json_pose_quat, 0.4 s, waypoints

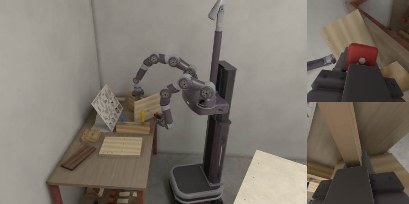R 474 -385 888, -3 5 -100, -86 -51 0, 22. L 335 -137 859, 20 -95 -23, 54 30 -79, 46. Base. Camera 681 1608 1908, -15 -88 -45, -99 17 0
{"right": {"position": [0.474, -0.385, 0.888], "rotation": [0.016, -0.869, 0.494, 0.027], "gripper": 0.022}, "left": {"position": [0.335, -0.137, 0.859], "rotation": [0.251, 0.163, 0.767, -0.568], "gripper": 0.046}, "base": [0.000, 0.000, 0.000]}

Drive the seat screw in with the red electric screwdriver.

{"right": {"position": [0.471, -0.382, 0.888], "rotation": [0.017, -0.866, 0.498, 0.031], "gripper": 0.000}, "left": {"position": [0.339, -0.143, 0.858], "rotation": [0.254, 0.174, 0.770, -0.558], "gripper": 0.036}}
